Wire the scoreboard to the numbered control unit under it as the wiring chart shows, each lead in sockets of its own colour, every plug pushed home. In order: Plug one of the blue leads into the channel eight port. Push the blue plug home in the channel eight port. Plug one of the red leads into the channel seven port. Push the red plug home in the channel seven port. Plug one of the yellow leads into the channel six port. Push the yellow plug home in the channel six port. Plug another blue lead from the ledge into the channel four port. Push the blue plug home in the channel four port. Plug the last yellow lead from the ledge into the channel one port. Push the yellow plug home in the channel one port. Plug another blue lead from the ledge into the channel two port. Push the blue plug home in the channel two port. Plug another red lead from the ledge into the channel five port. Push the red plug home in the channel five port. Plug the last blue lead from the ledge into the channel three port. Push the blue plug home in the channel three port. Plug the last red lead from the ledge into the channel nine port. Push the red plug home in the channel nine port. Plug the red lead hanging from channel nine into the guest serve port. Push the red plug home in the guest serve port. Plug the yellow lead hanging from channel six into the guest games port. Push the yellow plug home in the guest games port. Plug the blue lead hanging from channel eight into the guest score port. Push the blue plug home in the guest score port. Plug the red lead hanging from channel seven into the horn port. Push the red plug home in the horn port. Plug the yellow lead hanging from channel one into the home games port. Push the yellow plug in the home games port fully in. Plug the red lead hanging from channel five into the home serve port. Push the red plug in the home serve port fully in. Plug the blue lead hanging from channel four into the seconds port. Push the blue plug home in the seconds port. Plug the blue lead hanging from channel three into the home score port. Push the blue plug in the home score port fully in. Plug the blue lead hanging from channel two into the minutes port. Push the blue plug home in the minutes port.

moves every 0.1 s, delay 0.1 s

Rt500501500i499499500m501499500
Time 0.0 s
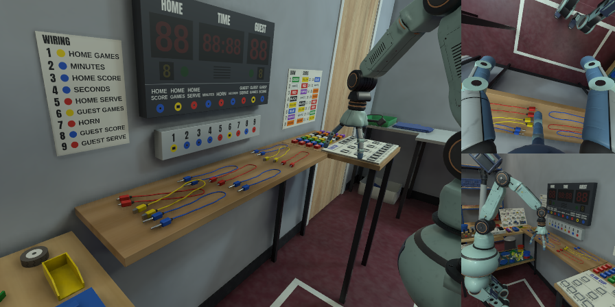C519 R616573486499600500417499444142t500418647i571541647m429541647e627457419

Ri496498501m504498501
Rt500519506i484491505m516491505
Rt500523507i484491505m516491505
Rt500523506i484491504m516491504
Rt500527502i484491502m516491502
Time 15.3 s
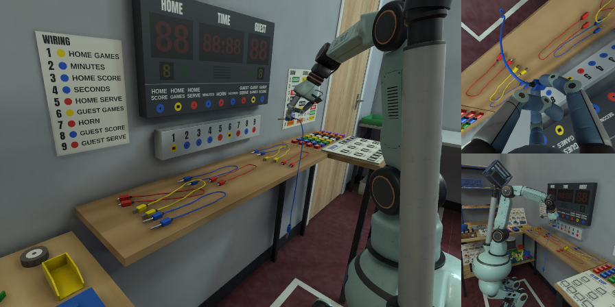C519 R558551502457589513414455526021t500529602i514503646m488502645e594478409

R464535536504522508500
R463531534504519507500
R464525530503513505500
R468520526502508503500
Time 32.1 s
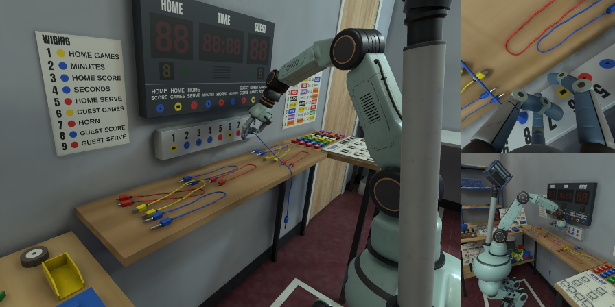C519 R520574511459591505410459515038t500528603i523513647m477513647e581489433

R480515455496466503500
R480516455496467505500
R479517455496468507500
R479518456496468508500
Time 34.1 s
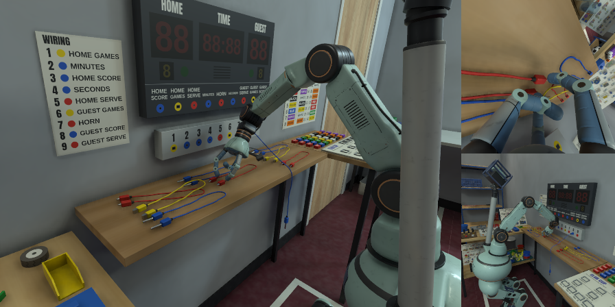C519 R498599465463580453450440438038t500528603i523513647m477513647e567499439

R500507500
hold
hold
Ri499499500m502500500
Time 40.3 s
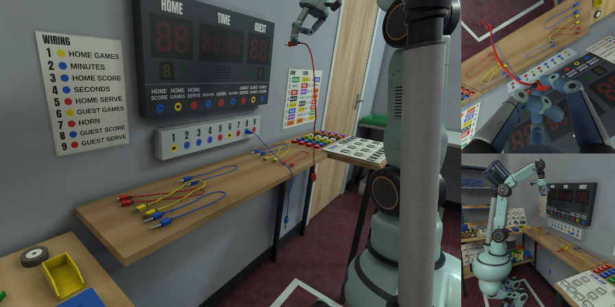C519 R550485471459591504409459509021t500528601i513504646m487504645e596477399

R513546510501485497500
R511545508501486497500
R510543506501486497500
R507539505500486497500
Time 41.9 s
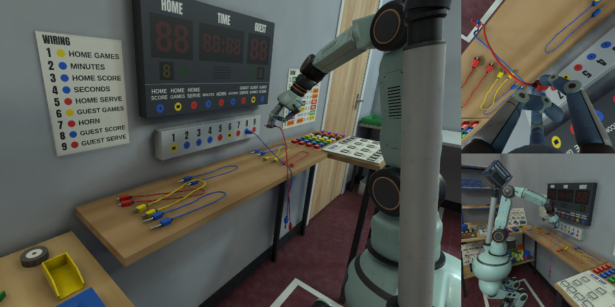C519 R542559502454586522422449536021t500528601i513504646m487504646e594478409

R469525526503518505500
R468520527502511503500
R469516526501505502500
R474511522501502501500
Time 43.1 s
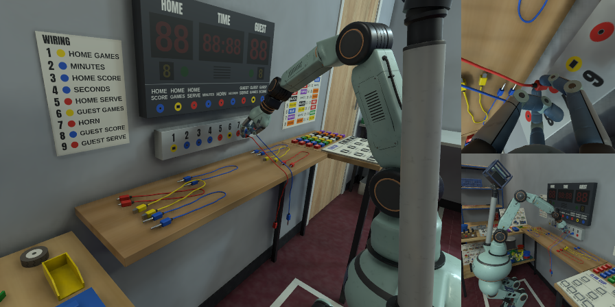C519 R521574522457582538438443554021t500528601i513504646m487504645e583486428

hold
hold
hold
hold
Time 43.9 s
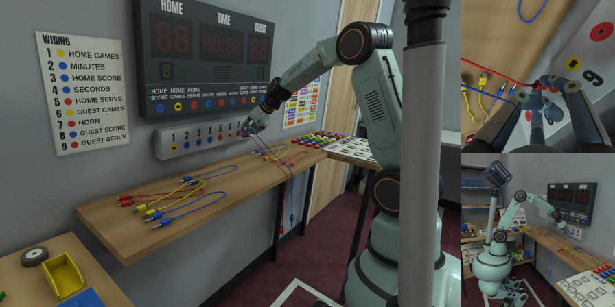C519 R521574522457582538438443554021t500528601i513504646m487504645e583486428

hold
hold
R497499502501503502500
R495498503502505503500
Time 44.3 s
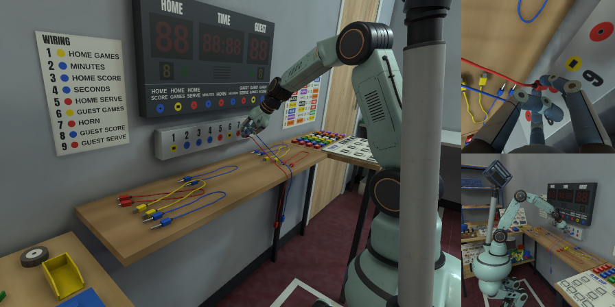C519 R521574522457582538438443554021t500528601i513504646m487504645e583486428

R495498502
R496499503
R497501503
R497501503
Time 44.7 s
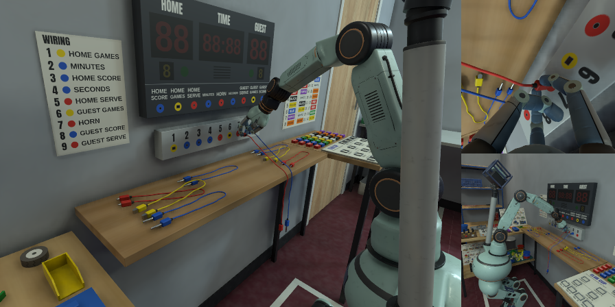C519 R519573524457580541442440556021t500528601i513504646m487504645e582487428

R497500503501500500500
R497500502
R498500501
hold
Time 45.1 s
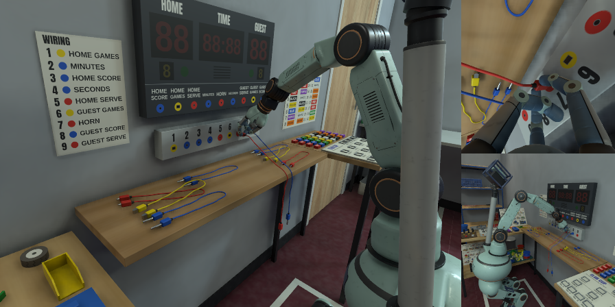C519 R518573525457580542442440555021t500528601i513503645m487503645e582487429

R499500501
hold
hold
hold
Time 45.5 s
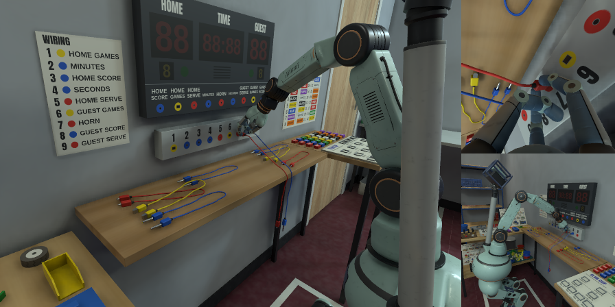C519 R517573525457580542442440555020t500528601i513502645m487502645e582487429

hold
hold
hold
hold
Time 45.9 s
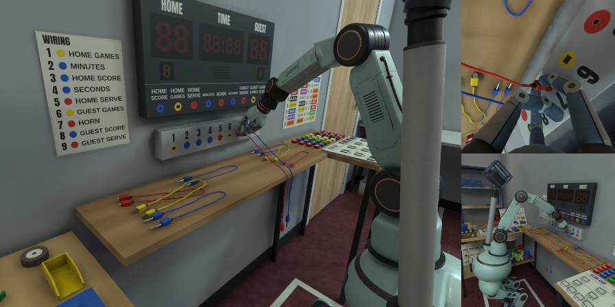C519 R517573525457580542442440555020t500528601i513502645m487502645e582487429

hold
hold
hold
hold
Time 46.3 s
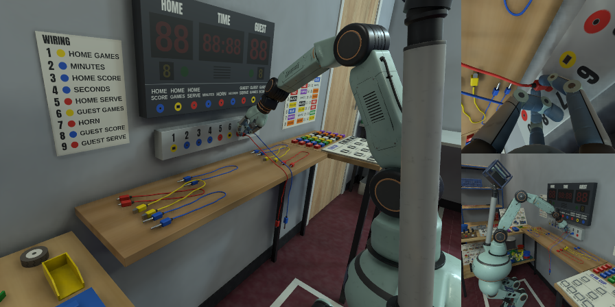C519 R517573525457580542442440555020t500528601i513502645m487502645e582487429

R496499503
R494498505
R495499505
hold
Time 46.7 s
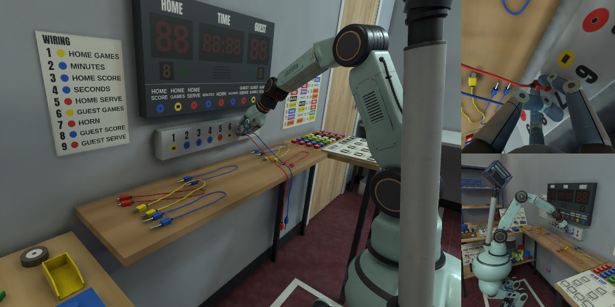C519 R516573526457580542442440555020t500528601i513501645m487501645e581488429

hold
hold
hold
hold
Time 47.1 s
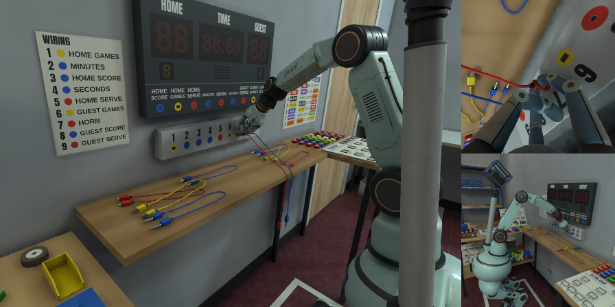C519 R516572526457580542442440555020t500528601i513499644m487500644e581488430

hold
Rt500500502i506504499m494504499
Rt500500501
Rt500499498i506504499m494504499
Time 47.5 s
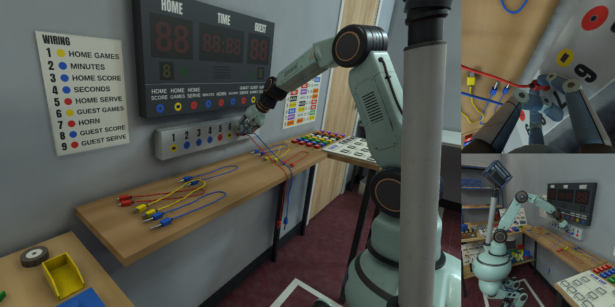C519 R516572526457580542442440555021t500528601i514500644m486500644e581488430

Ri506505499m494505499
Ri508509502m492509502
Ri505508503m495508503
Ri502506503m498506503
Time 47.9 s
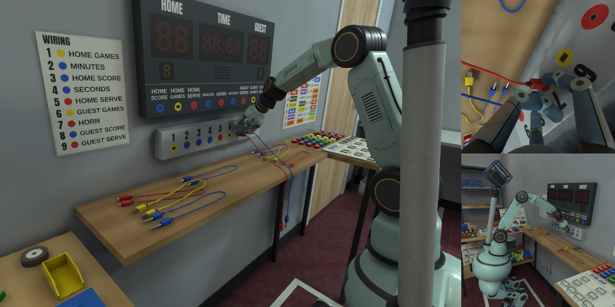C519 R516573526457580542442440555032t500527599i521506643m479507643e581488430

Rt500501501i500503502m500503502
hold
Rt500501502i499501501
Rt500500502i499502501
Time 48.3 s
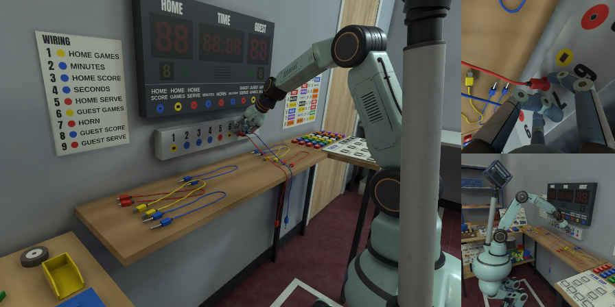C519 R516573526457580542442440555038t500528600i524512646m476513646e581488430

Rt500500502i498502501
Ri498503501
Ri498504501
Ri499504500
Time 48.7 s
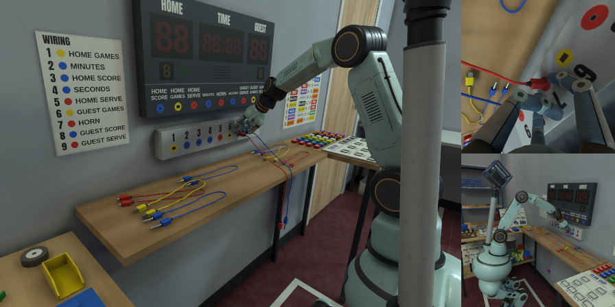C519 R516572526457580542442440555038t500528602i522512647m476513647e581488430

Ri500505500
Ri501505499
Ri503505499
Ri504505499
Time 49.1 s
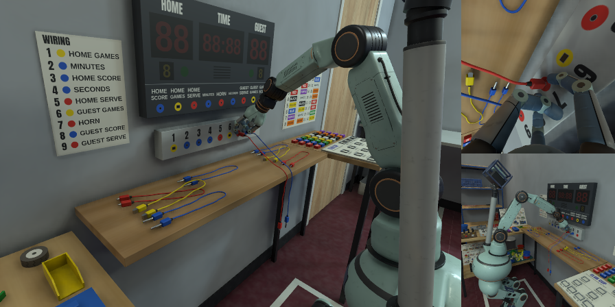C519 R516573526457580542442440555038t500528603i522513646m476513647e581488430

R499500500i505504501
Ri505503502
Ri503501503
Ri500500503
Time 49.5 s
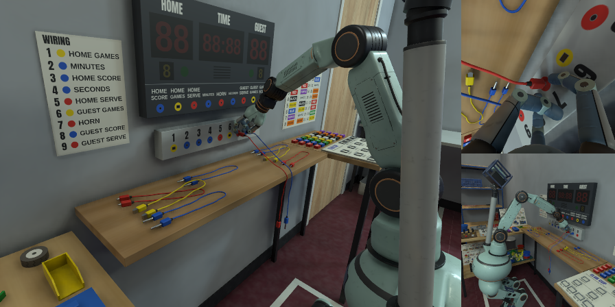C519 R516572526457580542442440555039t500528603i524514645m476513647e581488430

Ri497499502
R501501499499500499500i496500502
R504502498498500497500i496501501
R508502495496500496500i499501499
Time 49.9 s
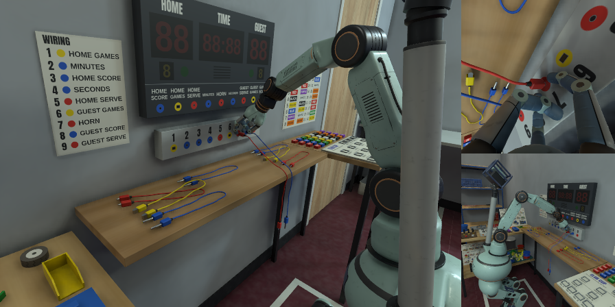C519 R516573526457580541442440555038t500528603i522513648m476513647e581488430

R511502492494499494500i501500498
R510502492494499494500
R507502495496499495500i502500499m501500500
R504502497
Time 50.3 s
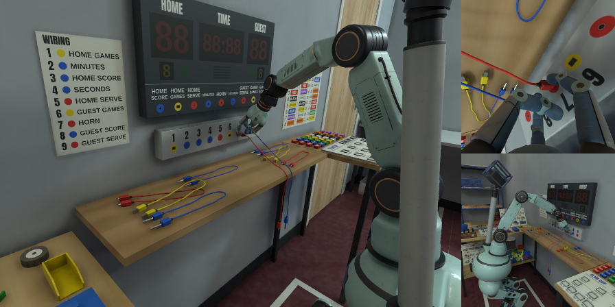C519 R520574523463586535437449559037t500528603i521513647m476513647e581488430

R502501499499500499500
hold
R500500500
Ri497498500m503498500
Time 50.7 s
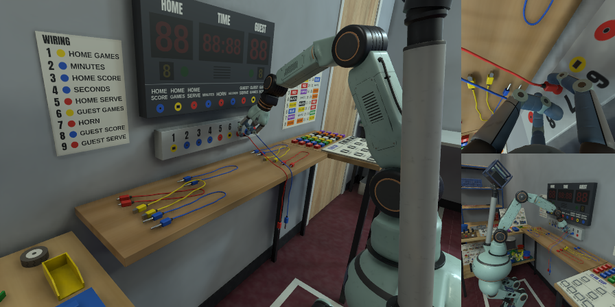C519 R521574522465588533436452559038t500528603i523513646m477513646e581488430

Ri494496501m507496501
Ri494496501
Ri494496501m507496501
Ri493496500m508496500
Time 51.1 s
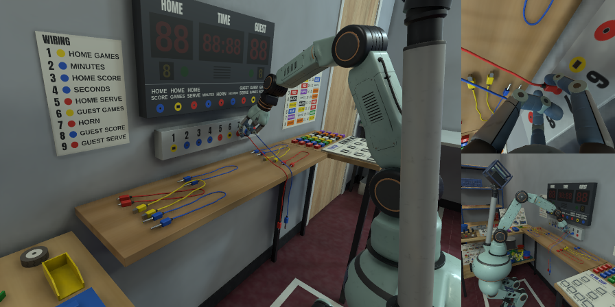C519 R521574522465588533436452559029t500528603i518510647m483510648e581488430

Ri492496499m509495499
Ri491495498m509495498
Ri493496498
Ri491495497m506497497
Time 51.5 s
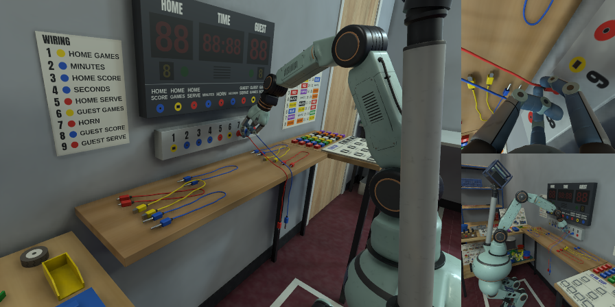C519 R521574522465588533436452559018t500528603i510505647m491505647e581488430

Ri489495496m509496495
Rt500500499i488495495m512495493
Rt500500498i486495493m514495492
Ri485495491m515495491
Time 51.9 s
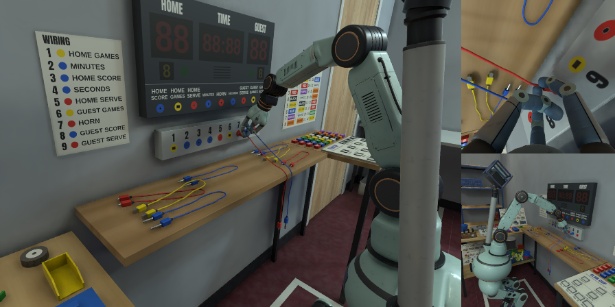C519 R521574522464587533436452559015t500528602i508504647m491504647e581488430

Rm516496491
R498500502t500500501i485496491m517498491
R495499504
R493498506
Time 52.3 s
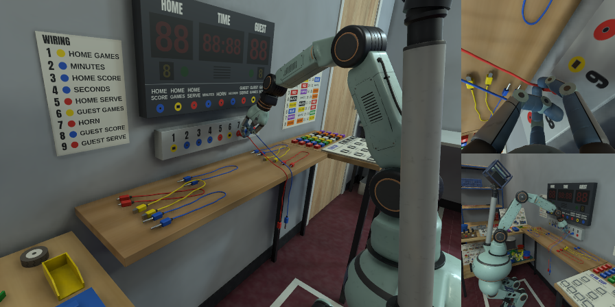C519 R520574523465588533436452559014t500528601i508502646m491502646e581488430

R491498508t500500498i497502499m504502499
R490498509i494507500m506507500
R489498509t500499498i494510500m507510500
R490499508i495511501m506510501
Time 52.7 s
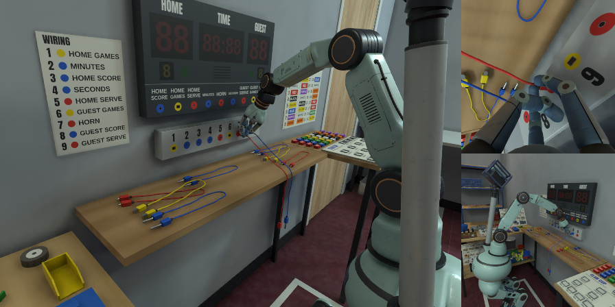C519 R518573525465588532435452560016t500528600i509495645m491496645e580490432

Ri495511502m505511502
Rt500500501i496511503m503512503
Ri497512504m502513504
hold
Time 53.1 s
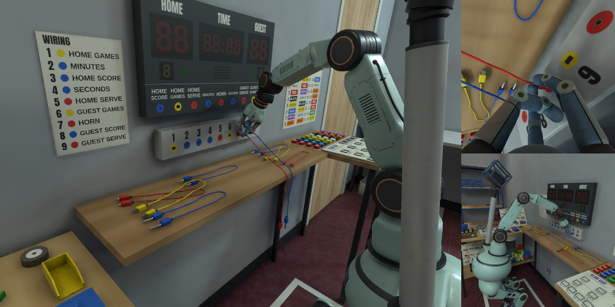C519 R517572525465588532435452560017t500527600i510493644m492494644e579490433

hold
hold
hold
Rt500500498i506504500m493504500
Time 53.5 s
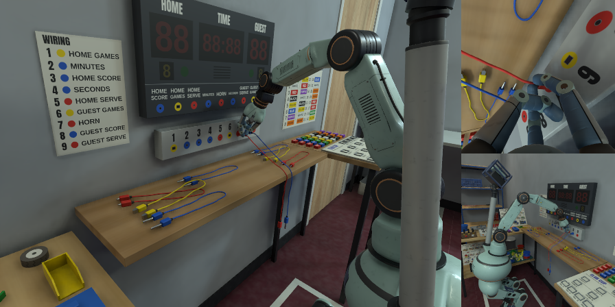C519 R517572525465588532435452560017t500527600i510493645m492493645e579490433

hold
Rt500500499i506505500
Ri504508500m496508500
Rt500500502i501513502m495507500
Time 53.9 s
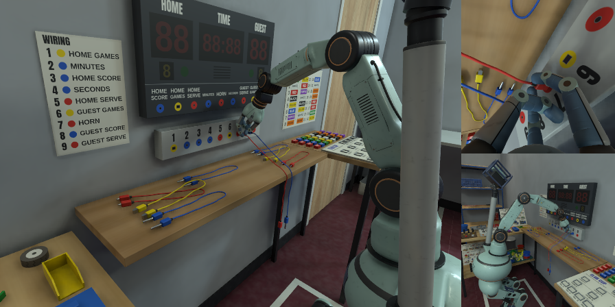C519 R516573526465588532436452560023t500528599i513489641m486496644e578491434

Ri503515503m491506502
Rt500500502i506517505m489505503
Rt500501502i510514506
Ri515508505m495501501
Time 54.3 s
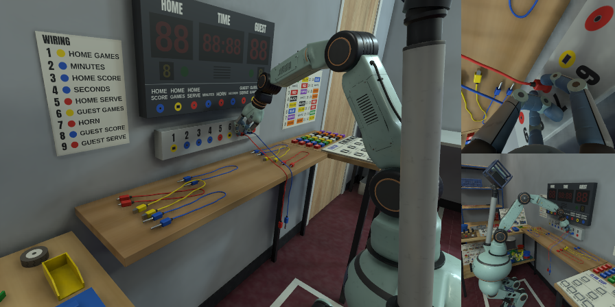C519 R516573527465588533436452559030t500528601i518506645m477503645e578491434

Rt500500498i509503502m499504501
Ri501500499m501507501
Ri497499499
Ri496500499m501505500
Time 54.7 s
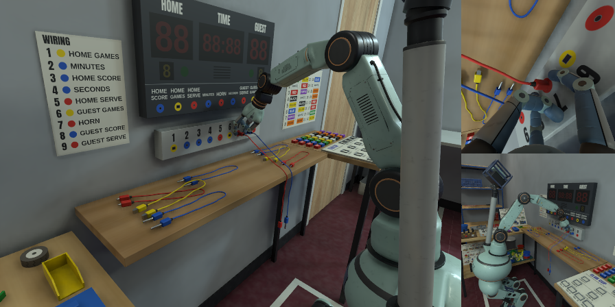C519 R516573527465588533436452559039t500528600i527511647m476508647e578491434

R501496500i497501499m501503500
R504492499500498499500t500500501
R509488498499494498500i499502500m500502500
R514485499498490496500t500500502m500501500
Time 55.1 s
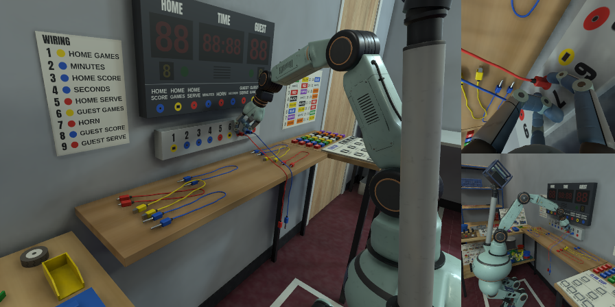C519 R517571526465588532434452558037t500528600i523512646m477512647e579490433

R520484500497484494500t500500502
R526486502496479492500
R529489504495474492500
R530494506494470493500
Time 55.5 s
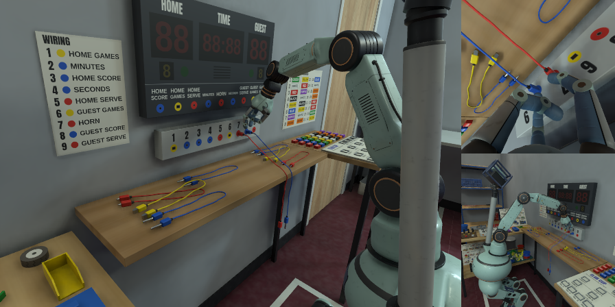C519 R526564526466592519417461540038t500528602i523513647m477513647e581490435

R530498508493469495500
R528502509494469497500
R527507509494469500500
R526511510494469502500
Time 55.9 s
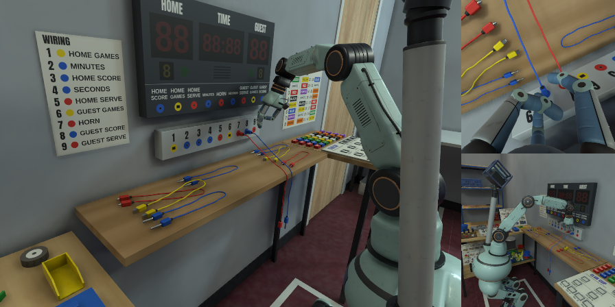C519 R539563528468595495405468500038t500528602i523513647m477513647e583497446

R525516511494469504500
R524520510494469507500
R523526510494469509500
R522530509495470510500
